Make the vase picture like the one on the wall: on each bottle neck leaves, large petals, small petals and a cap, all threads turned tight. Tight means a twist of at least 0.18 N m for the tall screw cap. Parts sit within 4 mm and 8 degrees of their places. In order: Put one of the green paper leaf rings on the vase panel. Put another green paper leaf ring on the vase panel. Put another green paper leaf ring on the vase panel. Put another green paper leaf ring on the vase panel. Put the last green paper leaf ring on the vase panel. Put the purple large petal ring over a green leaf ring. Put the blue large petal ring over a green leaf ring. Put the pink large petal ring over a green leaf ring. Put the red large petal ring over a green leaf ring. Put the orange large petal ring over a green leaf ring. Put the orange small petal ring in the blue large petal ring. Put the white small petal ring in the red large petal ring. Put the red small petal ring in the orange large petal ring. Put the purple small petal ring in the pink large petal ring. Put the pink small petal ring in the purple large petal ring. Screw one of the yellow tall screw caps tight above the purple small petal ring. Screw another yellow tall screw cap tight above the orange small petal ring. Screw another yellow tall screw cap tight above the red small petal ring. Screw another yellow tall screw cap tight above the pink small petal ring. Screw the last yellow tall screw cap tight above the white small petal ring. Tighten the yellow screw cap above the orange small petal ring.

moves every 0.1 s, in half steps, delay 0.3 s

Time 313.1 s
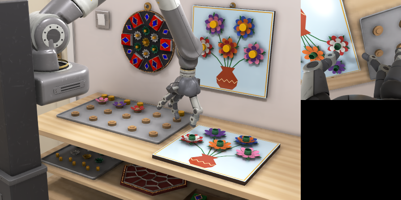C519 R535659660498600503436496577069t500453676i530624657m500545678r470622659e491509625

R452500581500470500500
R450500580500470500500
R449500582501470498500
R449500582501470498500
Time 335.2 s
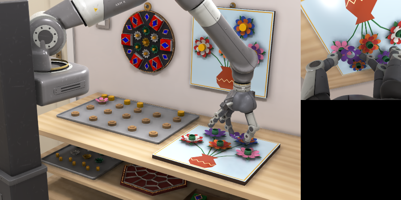C519 R584661618503600507441496581051t500461676i530614666m500535678r470614665e510524598

R504518493500506500500
R500508500
hold
hold
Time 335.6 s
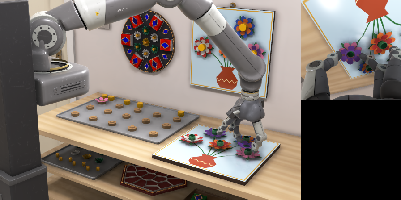C519 R589666613503600507447496584051t500461676i530614666m500535678r470614665e514531595

R500500500
hold
R503504503
R506506506
R508508507
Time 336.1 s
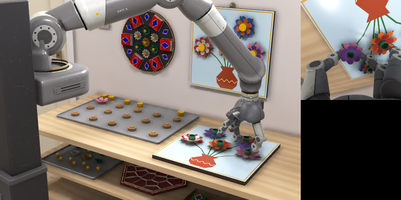C519 R588667613504600507447496585051t500461676i530614666m500535678r470614665e514532595

R507506504
R503506503
R502508501
R502510501
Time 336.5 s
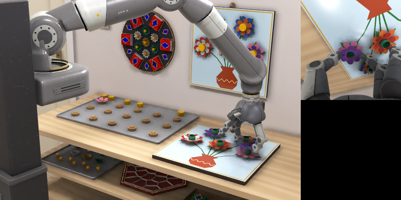C519 R590669614504600507447496585051t500461676i530614666m500535678r470614665e514534596

R500508500
R500504500
hold
hold
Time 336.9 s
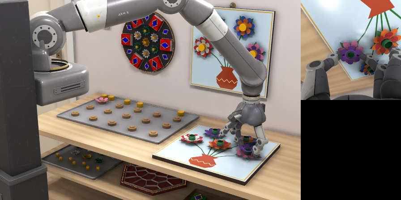C519 R590671614504600507447496585051t500461676i530614666m500535678r470614665e515536596

Rm500498500
Rt500501500m500499500
Rt500499500m500501500
Rt500497500m500502500
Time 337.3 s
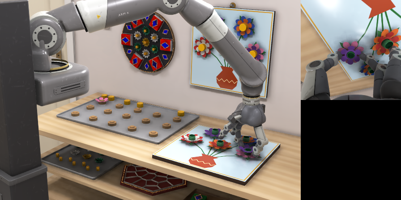C519 R590671614504600507447496585051t500461676i530614666m500535678r470614665e515536596

Rt500496500m500504500
Rt500495500m500505500
Rt500494500i500505496m500507500r500505496
Ri500508494r500508494
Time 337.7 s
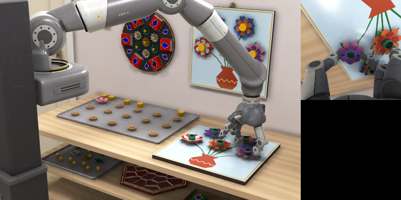C519 R590671614504600507447496585054t500460676i530614666m500537678r470614665e515536596

Ri500508493r500508493
Ri500506495m500502500r500505495
Rr500502498
R500492500i500505496r500503497
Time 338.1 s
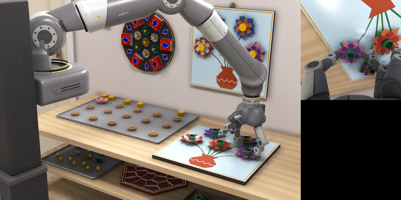C519 R590671614504600507447496585066t500454675i530620661m500543678r470621661e515536596

R500482500i500502498r500503497
R497468501i500501499r500503497
R491458508r500503497
R474460527r500503497
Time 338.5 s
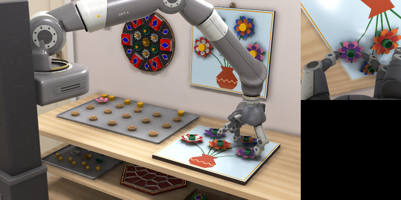C519 R590670614504600507447496585068t500454675i530624658m500545678r470619662e515536596

R454468548500498500500r500503497
R439480564497498501500
R429492573497496501500r500505496
R426498576r500506495e470468553
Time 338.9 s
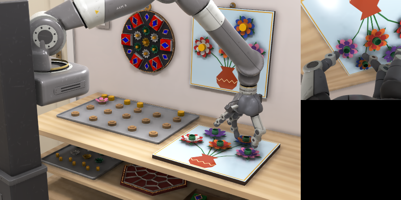C519 R586661618504600507447496585068t500454675i530625657m500545678r470616664e512528597

R426498576499498502500r500505496e467472554
R426500576499496502500r500505496e468478551
R425500578r500505496
R425500578499498502500r500505496
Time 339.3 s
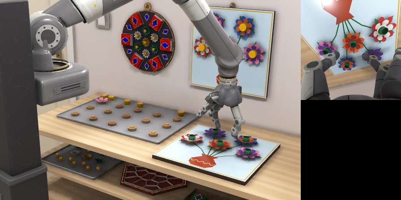C519 R571660635504600506445497584068t500454675i530625657m500545678r470618663e505519607

R428500577499496502500
R426500576
R426500576499498502500r500502498
R426500576499496502500
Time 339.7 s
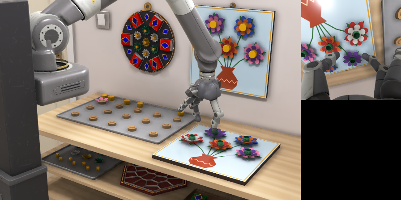C519 R554660652503600506443497582068t500454675i530625657m500545678r470624658e498514619

R426500576
R426500576500498500500e453496554
R426500576499496502500e451500553
R426500576499496502500
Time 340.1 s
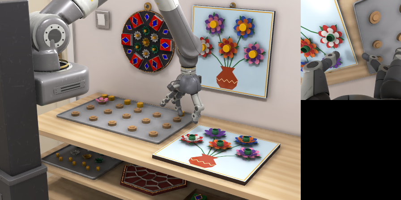C519 R537660669502600505441497581068t500454675i530625657m500545678r470623659e489512629

R428500575
R428498577500498500500
R426500576499496502500
R424500576499496502500
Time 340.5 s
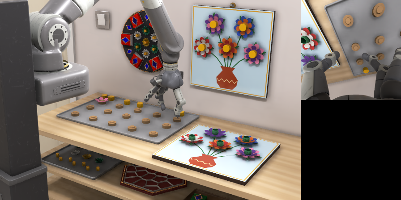C519 R521660686501600505440497580068t500454675i530625657m500545678r470623659e479511641

R426500576500496500500
R426500576
R426500576499498502500
R428500575499496502500e450520536
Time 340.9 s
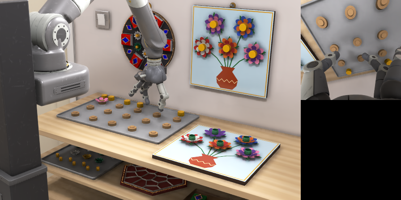C519 R504660704500600504438497578068t500454675i530625657m500545678r470623659e468513650

R428498575
R426500576500496500500
R426500576
R426500576501498503500
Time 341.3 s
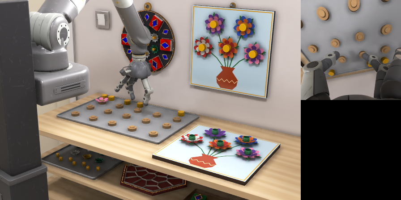C519 R488660721500600503436497577068t500454675i530625657m500545678r470623659e457517659

R426500576501496503500
R427500575
R426500576500498500500
R426502576500496500500
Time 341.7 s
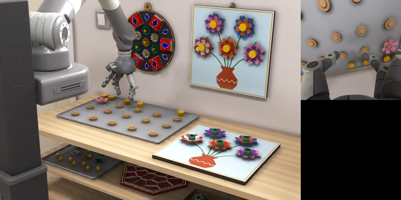C519 R471660738499600503435497576068t500454675i530625657m500545678r470623659e447524666

R429506573
R439514564502498501500
R450522555501496503500
R464530539
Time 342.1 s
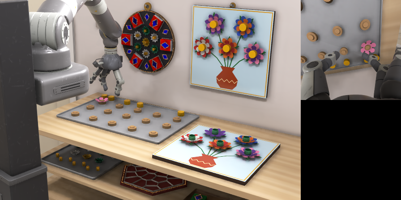C519 R454660755499600502433498574068t500454675i530625657m500545678r470623659e437536672

R480534523502498501500
R491526509502498501500
R499518504
R501508503
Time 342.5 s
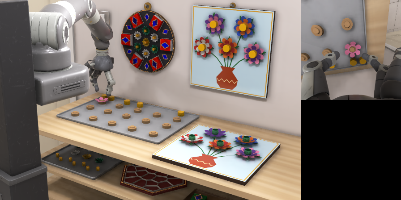C519 R444666766498600502431497573068t500454675i530625657m500545678r470623659e432553676

hold
hold
hold
R500506500500498500500r500502498
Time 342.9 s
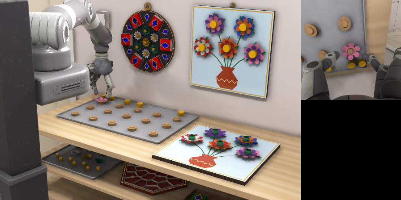C519 R443669767498600502431497572068t500454675i530625657m500545678r470623659e432559676

R500512500t500502500i500497502m500496500r500500499
R500516500i500500499m500498500r500502498
R501516503i500499501m500497500r500501499
R502522501i500502498m500499500r500503497
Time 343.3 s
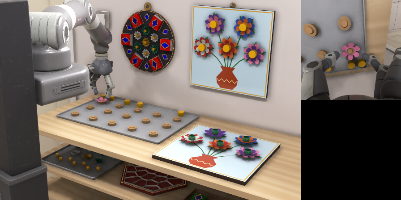C519 R443670767498600502430497571068t500454675i530625657m500545678r470623659e432559676

R500522500m500500501r500505496
R501518498m500501500
R500512500
hold
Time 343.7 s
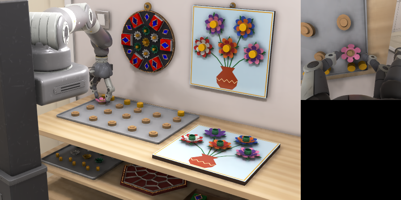C519 R443674767498600502430497571064t500455676i530624657m500542678r470620661e432564676

hold
R500500500
hold
Rt500504500m500496500r500502498
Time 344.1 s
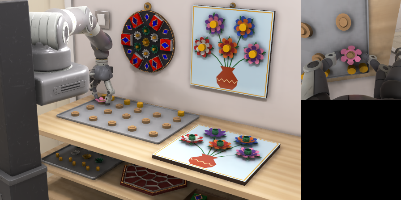C519 R443676767498600502430497571064t500455676i530624657m500543678r470623659e433567676

Rt500505500m500495500
Rm500495500
Rt500505500m500495500
Rt500505500m500495500
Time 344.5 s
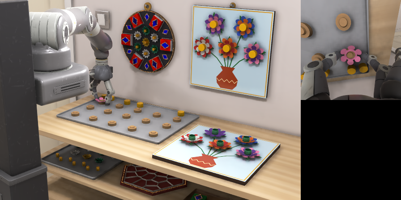C519 R443677767498600502430497571061t500457676i530624657m500541678r470623659e433567676

Rm500495500
Rt500501500i500499501m500496499r500501499
Ri500498502r500499500
R500498500i500497503m500497499r500498501
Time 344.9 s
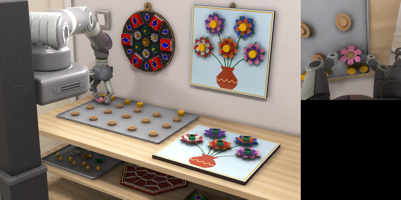C519 R443677767498600502430497571053t500461676i530624657m500537678r470622659e433567676

R500492500i500496504r500499501
R501484498t500502500i500495504
R501472498t500503500i500493505r500503498
R505458497
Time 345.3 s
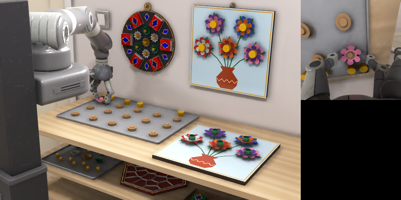C519 R443676767498600502430497571052t500461676i530622659m500536678r470617664e433567676

R517448487
R533442471i500498502m500497500e504412493
R554450453499502502500e518406485
R570466437500504500500m500496499r500499501
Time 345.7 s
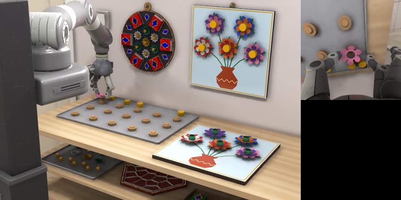C519 R444669767498600503430497571051t500461676i530615664m500536678r470619662e433560676

R580484430498504499500
R581494428497504501500
R580500430497504501500
R583500429500504500500
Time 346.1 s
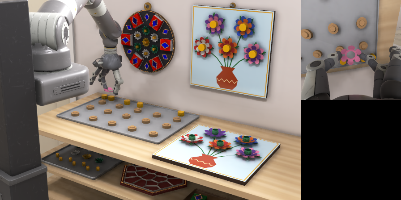C519 R457660755498600503431496573051t500462676i530614665m500536678r470619662e437539673

R583500429500504500500
R580500430498504499500
R580500430498504499500
R581500428498504499500
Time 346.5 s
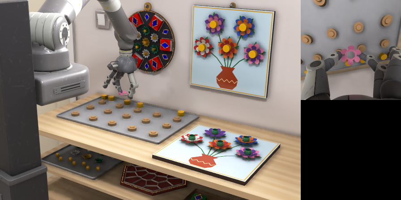C519 R475660739497600503433496575051t500462676i530614666m500535678r470618663e448528667

R583498429500504500500
R581500428500504500500e543484472
R580500430498504499500
R580500430498504499500
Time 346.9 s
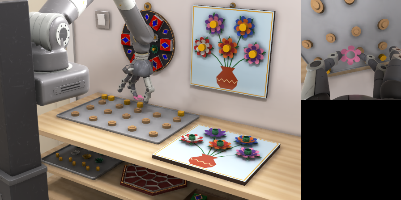C519 R493660723498600503436496576050t500462676i530614666m500535678r470618663e459522660

R583500429500504500500
R583500429500504500500
R580500430498504499500
R580500430498504499500
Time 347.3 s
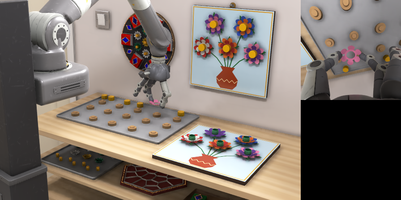C519 R512660707498600503438496578050t500462676i530614666m500535678r470618663e469519653

R583500429500504500500
R583500429500504500500
R580500430500504500500e539508465
R580500432e537510464
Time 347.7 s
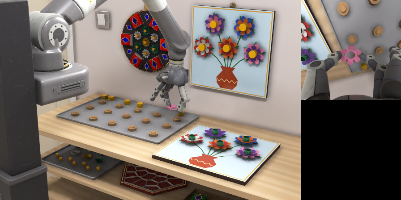C519 R530660691498600502440497580050t500462676i530614666m500535678r470618663e481518645

R580502430501504498500e541514461
R581504428501504498500
R570508437500504500500
R557514449500504500500
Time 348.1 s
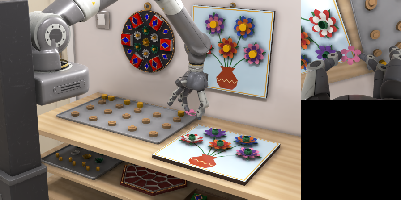C519 R548660676498600503442496582050t500462676i530614666m500535677r470618663e491520636

R541524465498504499500
R527528477499504497500
R515524488
R506516496500502500500
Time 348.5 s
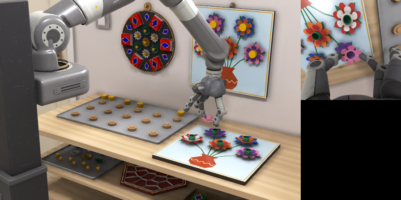C519 R563662662498600503445496583050t500462676i530614666m500535677r470618663e499525627

R501508498
hold
R500500500
hold
